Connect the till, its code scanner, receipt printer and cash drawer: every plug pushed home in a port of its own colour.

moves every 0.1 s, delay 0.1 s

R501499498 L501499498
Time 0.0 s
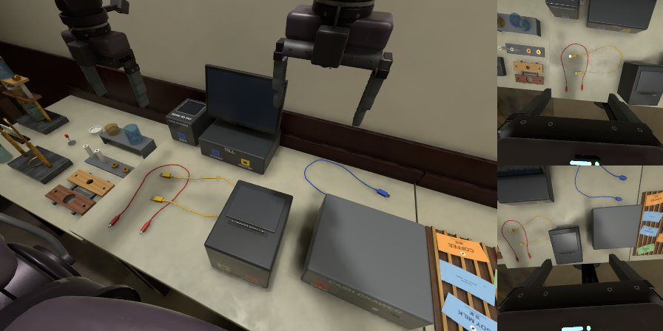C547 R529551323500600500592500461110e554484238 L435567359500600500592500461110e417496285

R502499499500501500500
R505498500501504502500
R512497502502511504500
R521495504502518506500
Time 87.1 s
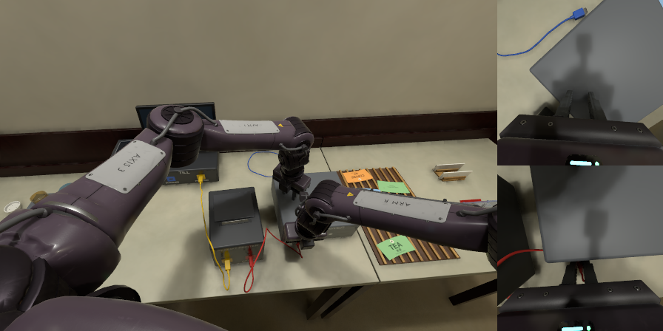C547 R542676329498598517600500509011e591566279 L539662365510599512577500436029e470567329

R501499504 L499512500
hold
hold
R501499501
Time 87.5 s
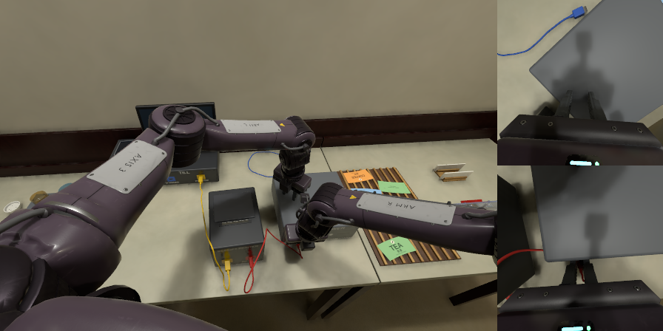C547 R542676328498598519600501509011e593566277 L539662364509599510576500435029e471566329

R501499499
R501499498
hold
hold
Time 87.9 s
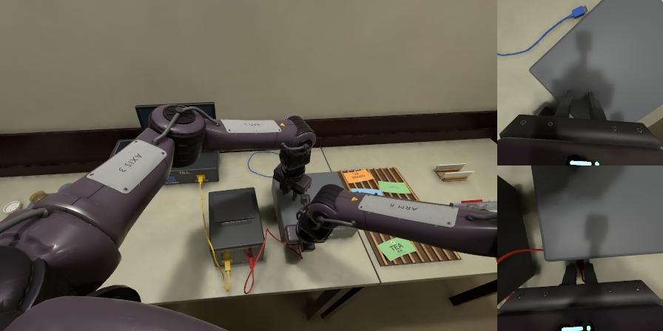C547 R542676327498598521600501508011e593566276 L539662363509599510576500435029e471566328

R501499499 L499504501
R501500500500500500514 L499497500
L499495500
hold
hold
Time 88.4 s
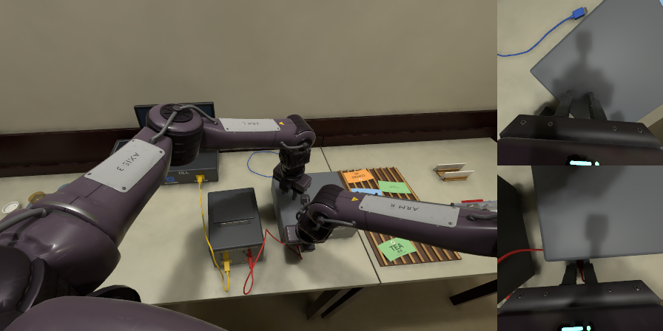C547 R542675326497598520600501509011e593566275 L538661363509599510576500435030e469565327

hold
R500500499
R500499499e496497503 L500498499
R500495498e498495502 L499495499
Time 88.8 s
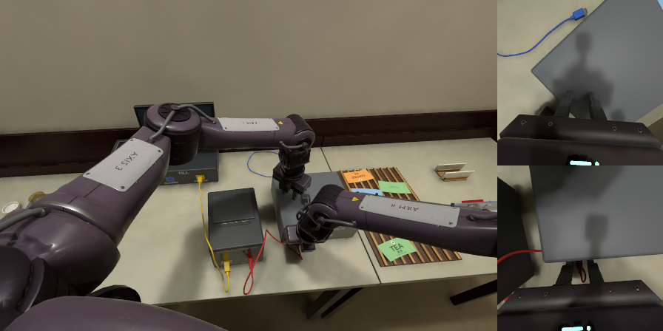C547 R542676327498598521600501508025e593566275 L538661362509599510576500435030e468565327

R499489497 L499490498
R500481495 L500483498
R501473493 L500477499501502501503
R501465491 L499474502503508502500e502482501
